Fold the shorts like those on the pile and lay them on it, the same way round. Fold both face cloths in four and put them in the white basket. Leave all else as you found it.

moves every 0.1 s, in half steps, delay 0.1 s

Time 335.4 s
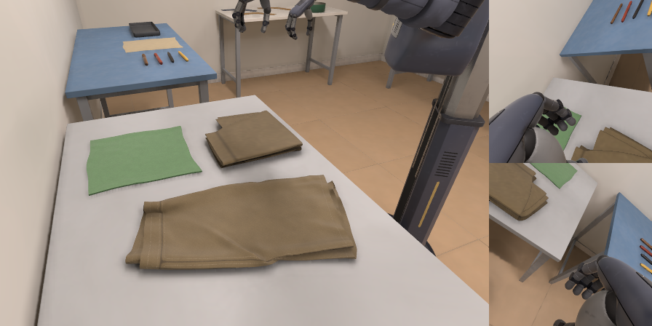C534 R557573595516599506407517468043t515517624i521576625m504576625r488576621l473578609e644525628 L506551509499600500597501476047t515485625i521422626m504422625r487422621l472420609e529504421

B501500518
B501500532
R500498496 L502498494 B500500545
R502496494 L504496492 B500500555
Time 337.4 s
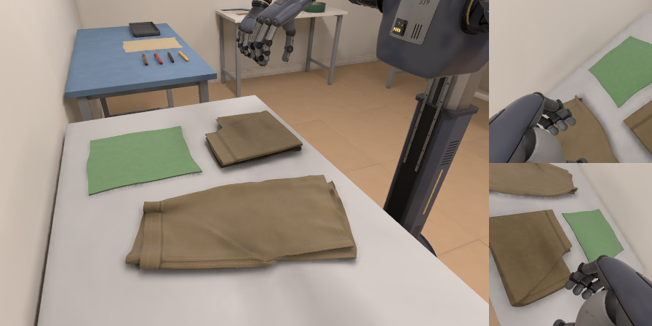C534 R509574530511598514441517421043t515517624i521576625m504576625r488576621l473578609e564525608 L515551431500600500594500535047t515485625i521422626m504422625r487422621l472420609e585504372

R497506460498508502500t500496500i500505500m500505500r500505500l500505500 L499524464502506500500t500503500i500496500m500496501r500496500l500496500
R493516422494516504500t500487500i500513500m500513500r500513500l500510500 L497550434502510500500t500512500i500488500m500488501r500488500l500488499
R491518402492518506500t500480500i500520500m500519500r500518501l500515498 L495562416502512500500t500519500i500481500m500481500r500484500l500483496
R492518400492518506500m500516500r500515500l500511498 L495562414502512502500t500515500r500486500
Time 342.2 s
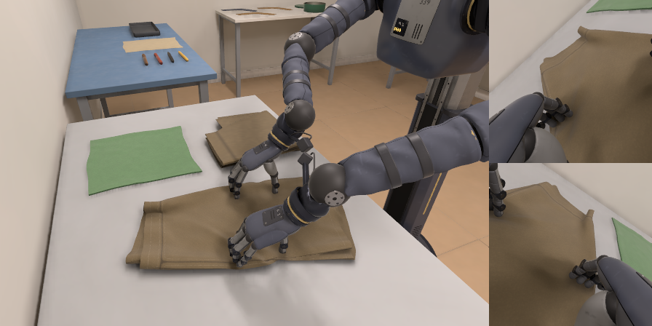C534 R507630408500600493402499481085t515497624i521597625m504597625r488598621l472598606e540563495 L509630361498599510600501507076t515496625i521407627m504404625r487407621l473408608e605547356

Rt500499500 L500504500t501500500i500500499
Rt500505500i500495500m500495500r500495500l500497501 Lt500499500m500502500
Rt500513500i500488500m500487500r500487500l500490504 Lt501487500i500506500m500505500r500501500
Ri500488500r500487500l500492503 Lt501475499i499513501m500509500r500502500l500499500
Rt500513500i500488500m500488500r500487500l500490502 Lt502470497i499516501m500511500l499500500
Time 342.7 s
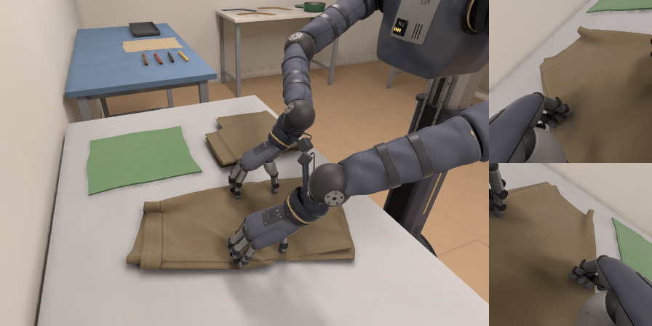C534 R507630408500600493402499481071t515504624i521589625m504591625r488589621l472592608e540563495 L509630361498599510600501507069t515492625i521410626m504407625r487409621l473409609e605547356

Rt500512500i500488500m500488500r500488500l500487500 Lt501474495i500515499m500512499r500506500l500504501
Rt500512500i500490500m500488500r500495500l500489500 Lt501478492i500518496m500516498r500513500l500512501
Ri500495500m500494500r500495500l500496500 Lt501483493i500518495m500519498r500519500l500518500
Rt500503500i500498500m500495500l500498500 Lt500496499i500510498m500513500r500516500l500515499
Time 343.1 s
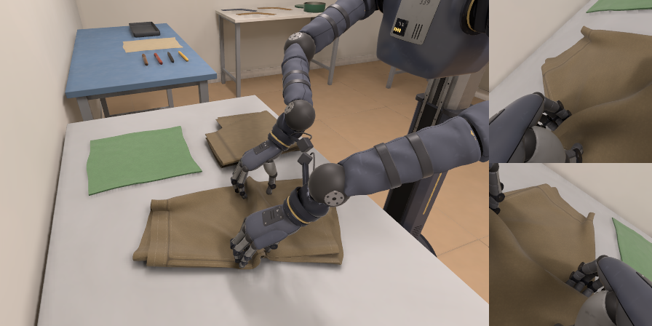C534 R507630408500600493402499481046t515516624i521575625m504578625r488577621l472578609e540563495 L509630361498599510600501507018t517460620i521431624m504423624r487419622l472418610e605547356

Rt500503500i500499500 Lt499505502i500502500r500511500l500510499
Rt501509499i500494499r500495500l500494500 Lt499507504m500503501r500507500l500506500
Rt502521496i500488498m500495499r500494500 Lt499507503i500500501r500505500l500505500
Rt502525494i500486497m500493499l500495500 Lt499506502i500499501r500504500
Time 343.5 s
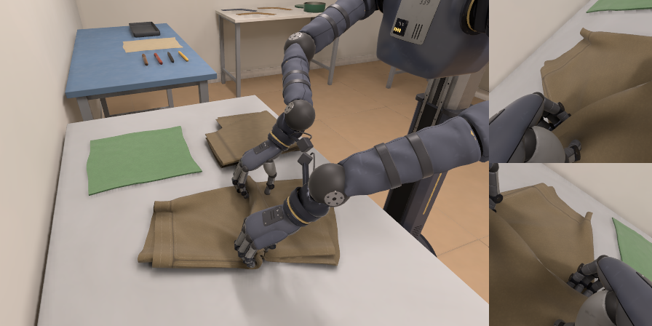C534 R507630408500600493402499481037t515521624i521571625m504575625r488573621l472574609e540563495 L509630361498599510600501507015t516463622i521435624m504432625r487434622l472432609e605547356

Rt501515496i500491498m500494499r500495500l500495500 Lm500502500r500503500l500503500
Rt500502500i500496500m500496500r500494500l500494500 Lt500504501r500503500
Rt499496502r500494500l500495500 Lt500503501
Rt499495502i500499501m500499501l500496500 Lt500503501
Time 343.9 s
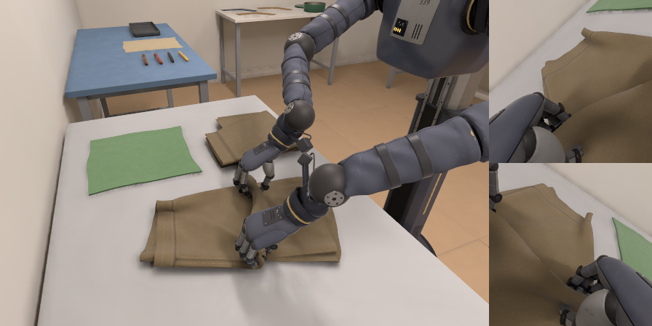C534 R507630408500600493402499481015t516536621i521563624m504569624r488566622l472567609e540563495 L509630361498599510600501507019t516468623i521435625m504434625r487437622l472436609e605547356

Rt499495502m500499501r500496500l500497500 Lt500503501i500499501
Rm500499501r500496500l500497500 Ll500501500
Rt500497501r500496500
Rm500499500l500498500 Lr500502500
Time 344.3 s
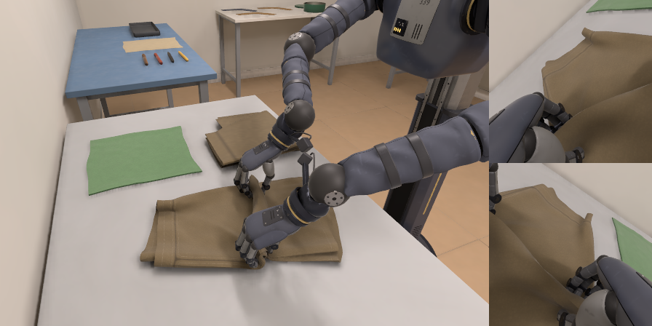C534 R507630408500600493402499481019t516530624i521562625m504567625r488562622l472562609e540563495 L509630361498599510600501507021t516470624i521434625m504434625r487438622l472437609e605547356

Rr500497499
Rt499498500
hold
Rt499498501
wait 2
Rr500498500l501499500
Rm500499501
hold
Rr500498499
Rt500499500i500499500r500497499
Rt500502499i500498500m500499499l500499500 Lt500499500i500501500m500501501
Rt501511497i500493499m500496499 Lt500490497i500506498m500504499
Rt502521493i499488497m500494498 Lt502479493i500511496m500507498l500501500
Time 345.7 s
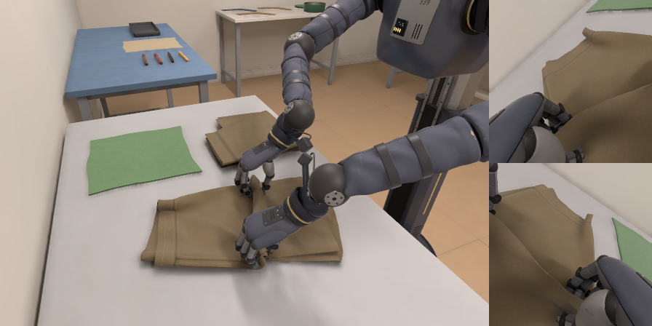C534 R507630408500600493402499481018t515530624i521561625m504565625r487560622l473560609e540563495 L509630361498599510600501507020t516470624i521435625m504435625r487439622l472437609e605547356

Rt503528489i499485495m500492498 Lt503472489i500515495m500508497
Rt502525489i499486494m500493498r500497500l500499500 Lt502478491m500507498r500501500
Ri499486494l500498500 Ll500501500
Rt502522490i500485494m500494498r500496500 Lt502481491i499512496m501507498r500502500l500502500
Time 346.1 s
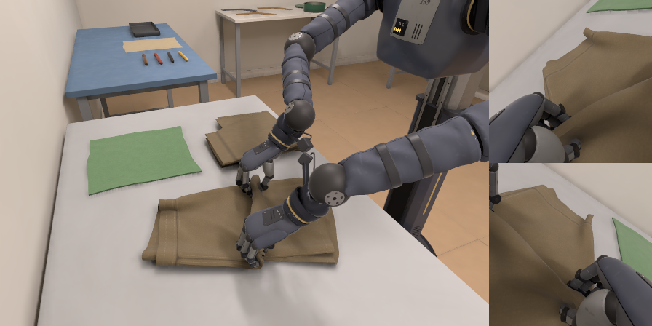C534 R507630408500600493402499481005t516539622i520558624m504559624r487558622l473559609e540563495 L509630361498599510600501507005t516459621i521440624m504438624r487440622l472438609e605547356

Rl500498500 Lt502480491i499513496m501508498r500503500l500503500
Rt502522490i500484494
Rt502523490m500494498r500497499l500498500 Lt502479490i499514495m500508497r500503499
Ri498484494 Lm500509497r500503499l501501500
Rr500496499
Rt501524490i498483494m501493498 Li500514495l500501500
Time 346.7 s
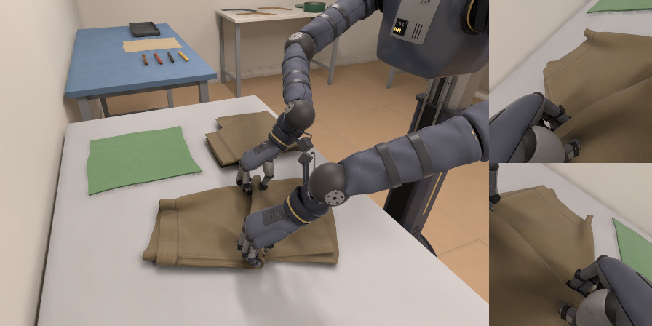C534 R507630408500600493402499481004t517539622i521558625m504558624r487556623l473556609e540563495 L509630361498599510600501507005t516460622i520440624m504440625r487443622l473442609e605547356

Rr501496499l500499500 Lt502478490
Rt502525489i499482493 Li500515495l500501500
Ri499481493m500493497r501496499l500498500 Lr500502500
Rt502526488m500492497r500495499 Lt502477490l500501500
Lm500509496
Ri502481493l500499500 Lt503477489r501503499l500501500
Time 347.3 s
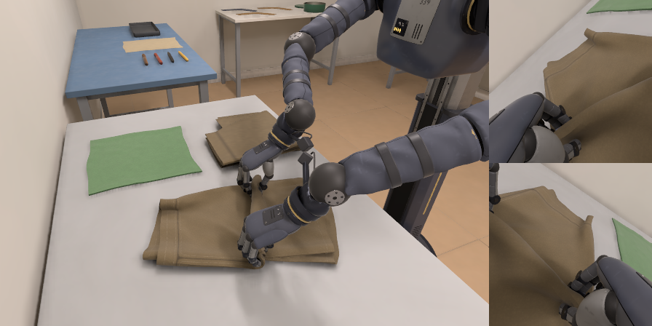C534 R507630408500600493402499481004t516539623i518558626m504557625r487555623l472554609e540563495 L509630361498599510600501507005t516459622i520440625m504440625r487443622l472443609e605547356

Li500516494
Rt502527487i500480492r501496499l500499500 Lm501510496
Rt501528487m500492497
R500506500 L500504498t502476488
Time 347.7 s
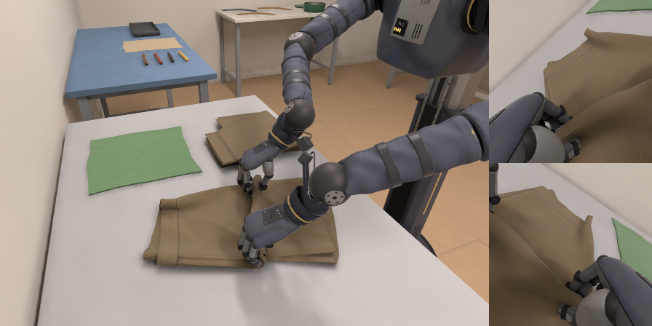C534 R507630408500600493402499481003t516538623i518557626m504556625r487554623l472553609e540563495 L509630361498599510600501507004t517460622i522440625m504440625r488444622l472444609e605547356

R498500502 L500498500
R498494504l500499500 L500492500
R498490504t503528487r500496499 L500488500
R500486502 L500484500l500501500
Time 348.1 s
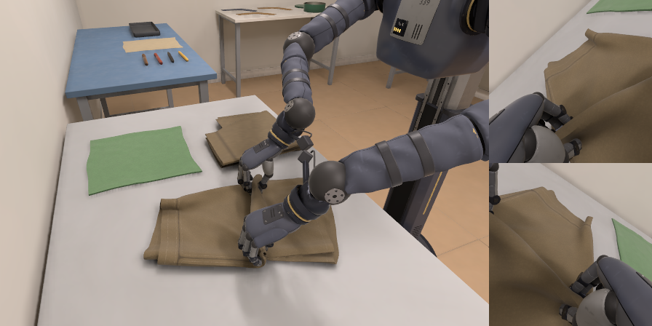C534 R507628408501600493402499481003t516538623i516557626m504556625r487553623l472552609e539563496 L509628361498599510600501507004t517459622i522440625m504441625r488445622l472444609e606546356

R500484502i503480492 L500482500
R500480500 L500480500
R500472500t503528487 L500472500
R500464502m501493497 L500464498
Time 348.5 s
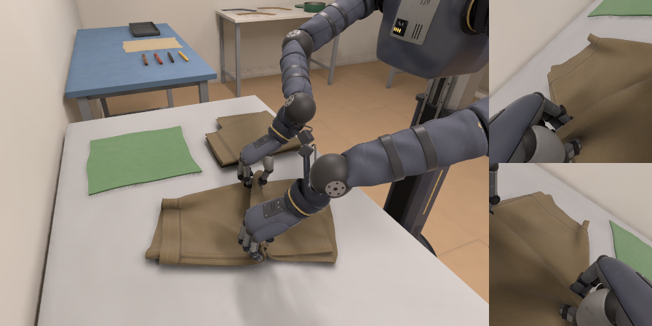C534 R507624408500600493402499481003t516539623i516557626m504555625r487552623l472552609e538561496 L509624361498599510600501507004t517459622i522440625m504441625r488445622l472445609e607544355

R500462502i504479492 L500462500
R500462502 L500462500e504478494
R500462500 L500462500e504476494
R500464502t503529487l500499500 L502462500
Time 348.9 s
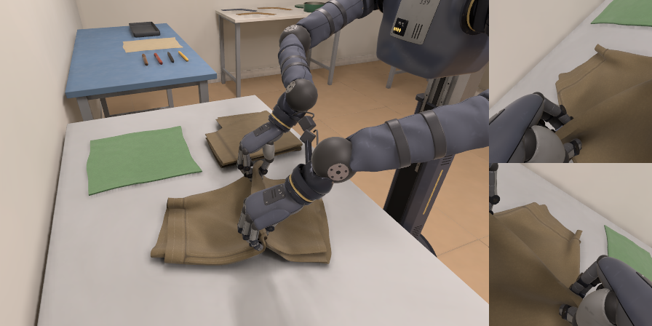C534 R507616408500600493402499481003t516538623i516557626m504555625r487552623l472552609e536558497 L509616361498599510600501507004t517459622i522440625m504441625r488445622l472445609e609539353

R500464502m500492496 L502464500
R500462500r501497499 L500462500
R500462500t503529486 L500462500
R500468502i503478491e490480502 L500468500
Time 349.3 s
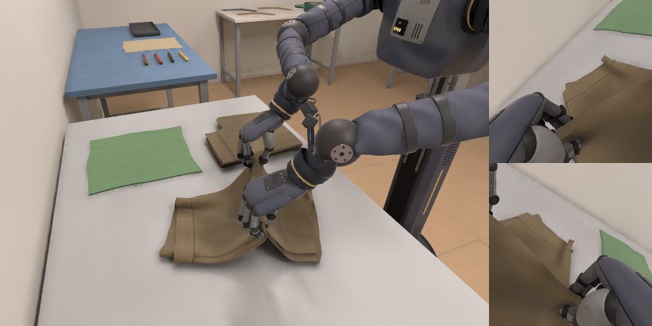C534 R507608408500600493402499481003t516539624i516557626m503555625r487551623l472551609e534554498 L509608361498599510600501507004t517459622i522440625m504441625r488445622l472445609e610536352

L500482500
R500496500i501478491
Rt500531485
hold
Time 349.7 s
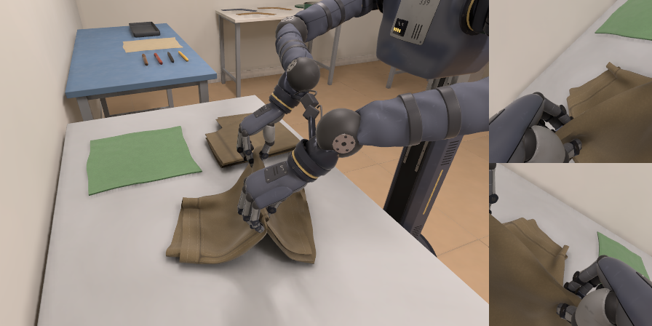C534 R507606408501600493402499481003t518538624i519557627m503555625r487551623l472551609e533553498 L509606361498599510600501507004t517459622i522440625m504441625r488445622l472445609e611535352

hold
Rt502530486
hold
R500496502 L500496500
R500482502m501492497l500499500 L500480500
R500466500r500497499 L500464500
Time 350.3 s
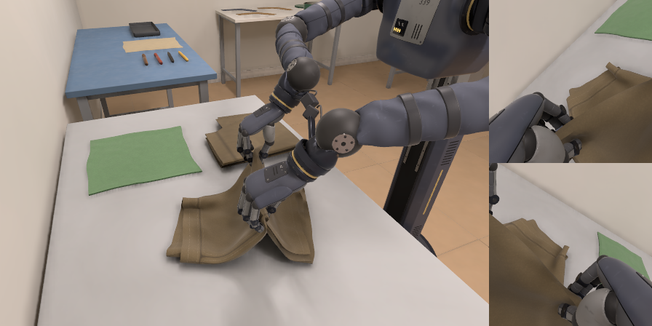C534 R507604408500600493402499481002t517539624i518557627m503555625r487550623l472550609e533552498 L509604361499599510600501507004t517459622i522440625m504441625r488445622l472445609e611535352

R498456500 L498456500
R498456500i502477491 L498456500
R498456500e490464500 L498456498e504478498
R498458500t502531485m501492496e488454500 L498458498e502478498
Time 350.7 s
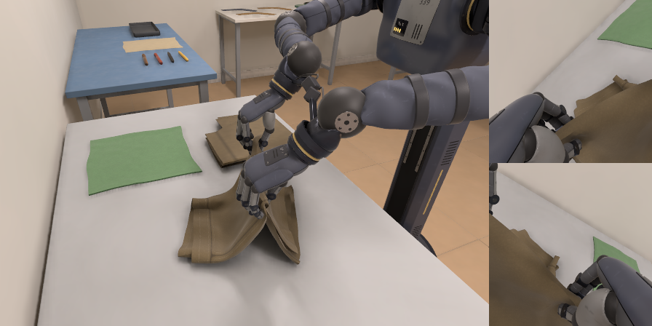C534 R506595408501600493402499481003t518538624i519557627m504554625r487550623l472550609e531547498 L509595361498599510600501507004t517459622i522440625m504441625r488445622l472445609e612531351

R498458500e492462498 L498458500e502482496
R498458500e496476496 L498458500e502486496
R498456498e496474500 L496456500e502484500
R498458498 L498458500
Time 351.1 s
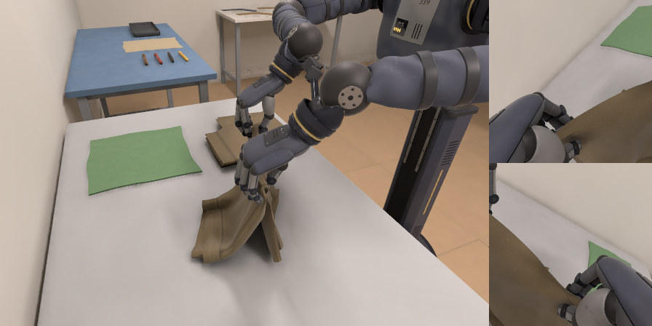C534 R506586408501600493402499481003t518538624i519557627m504554625r487550623l472550609e530540497 L508586361498599510600501507004t517459622i522440625m504441625r488445622l472445609e612527351

R496458500e496468498 L496458500
R496460500e496462498 L496458498
R496458500e496460502 L496458500
R496458502 L498460502
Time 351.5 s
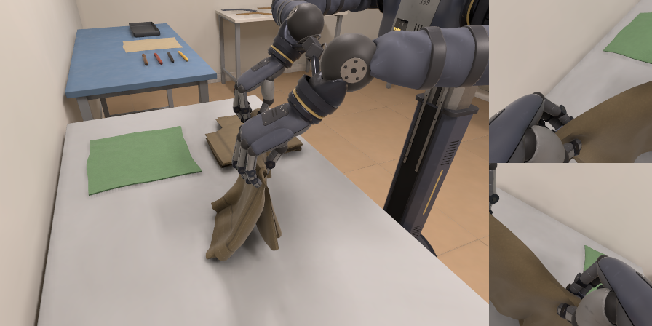C534 R505577407500600493402499481003t518538624i519557627m504554625r487550623l472550609e529532497 L507578360498599510600501507004t517459622i522440625m504441625r488445622l472445609e612525351

R494458504 L496460504
R492460504500498502500 L494458504500498502500
R490460506e496468508 L494458506
R490460508e496458510 L494458508500498502500e500484502
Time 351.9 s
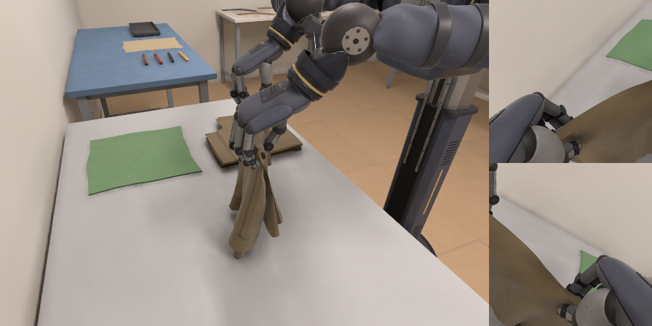C534 R503569408500600493402498480003t518538624i519557627m504554625r487550623l472550609e528527498 L506569361497599510600502508004t517459622i522440625m504441625r488445622l472445609e611521351

R490460510500498502500e496462510 L492460510e496486504
R490462512 L492462510500498502500e494486504
R488460510500498502500 L490458510e490478506
R488462510 L492464510500498500500e492484506
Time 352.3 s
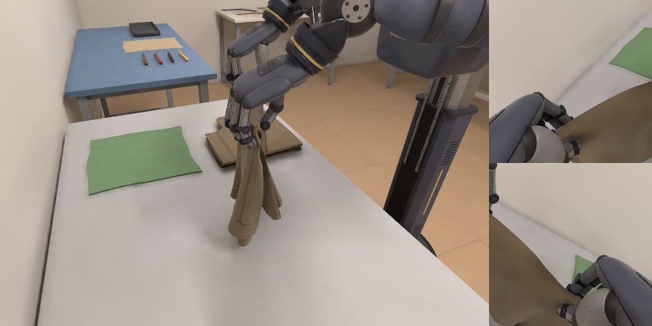C534 R501560410498600493402497479003t518538624i519557627m504554625r487550623l472550609e528520500 L504561363496599510600503509004t517459622i522440625m504441625r488445622l472445609e610518352

R492476506500498500500 L496476506
hold
hold
R502500500
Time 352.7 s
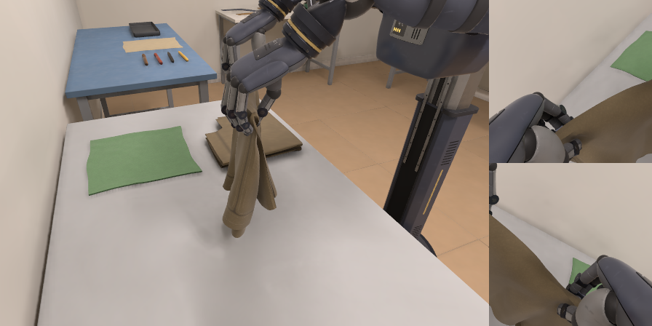C534 R499557411498600493402497478003t518538624i519557627m504554625r487550623l472550609e528519501 L503558364496599510600503510004t517459622i522440625m504441625r488445622l472445609e609517353

hold
hold
R502498504 L502498502
L502498502
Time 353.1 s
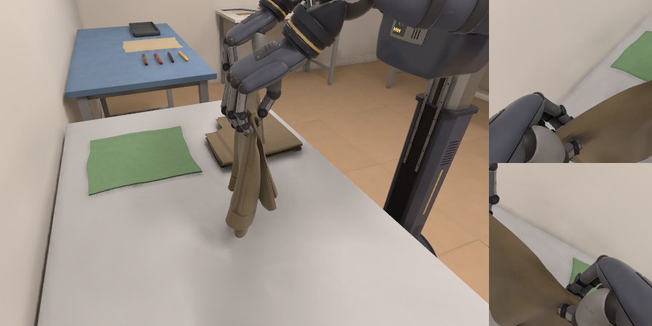C534 R500558411498600493402497478003t518538624i519557627m504554625r487550623l472550609e527519501 L504558364496599510600503509004t517459622i522440625m504441625r488445622l472445609e609517353

hold
hold
hold
hold
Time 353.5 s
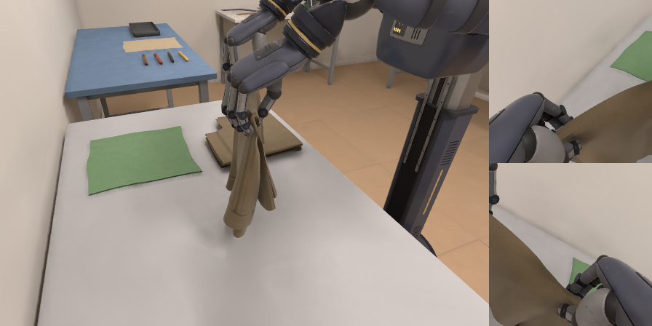C534 R500558411498600493402497478003t518538624i519557627m504554625r487550623l472550609e527519501 L504558364496599510600503509004t517459622i522440625m504441625r488445622l472445609e609517353

hold
hold
hold
hold
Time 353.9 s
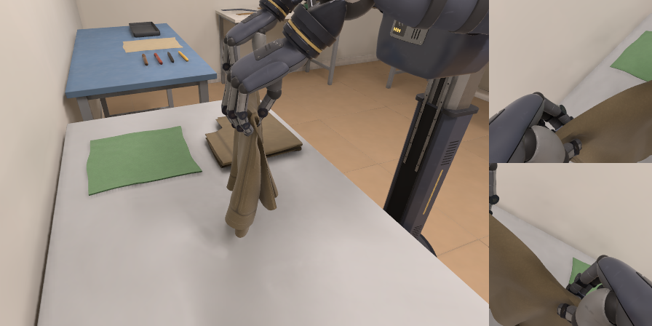C534 R500558411498600493402497478003t518538624i519557627m504554625r487550623l472550609e527519501 L504558364496599510600503509004t517459622i522440625m504441625r488445622l472445609e609517353

hold
hold
hold
hold
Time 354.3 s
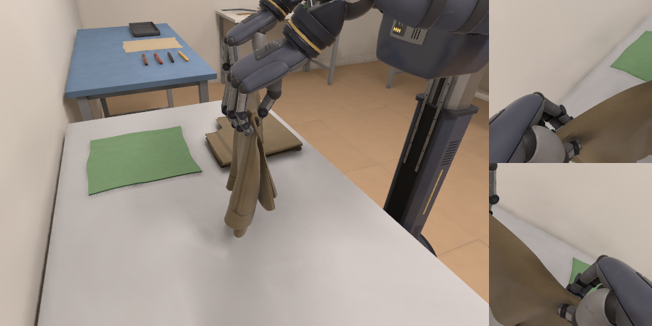C534 R500558411498600493402497478003t518538624i519557627m504554625r487550623l472550609e527519501 L504558364496599510600503509004t517459622i522440625m504441625r488445622l472445609e609517353

hold
hold
hold
hold
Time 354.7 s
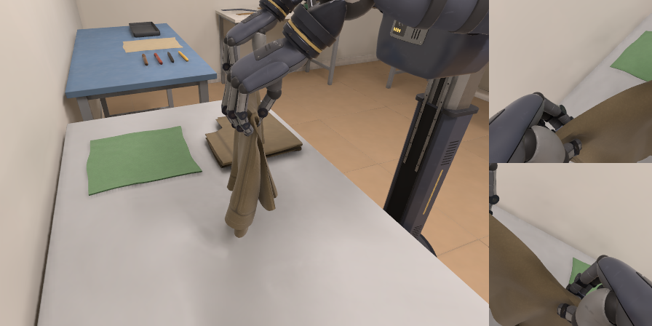C534 R500558411498600493402497478003t518538624i519557627m504554625r487550623l472550609e527519501 L504558364496599510600503509004t517459622i522440625m504441625r488445622l472445609e609517353

hold
hold
hold
hold
